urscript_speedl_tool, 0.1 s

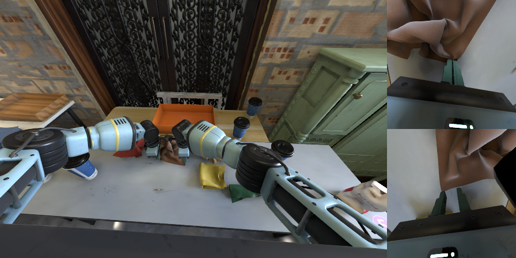R -46 594 378, 0 100 -1, -2 1 100, 26. L -196 609 393, 0 100 0, 2 0 -100, 2. Base. Head 3 45. Camera 630, 0 71 71, 100 0 0

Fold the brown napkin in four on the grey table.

speedl(in_tool([-0.037, 0.000, -0.007, 0.00, 0.00, 0.00]), a=5) # right
rq_move(195) # right
speedl(in_tool([0.022, 0.010, -0.004, 0.00, 0.00, 0.00]), a=5) # left
rq_move(247) # left
set_base([0.000, 0.027, 0.00])
set_head([0.00, 0.00])
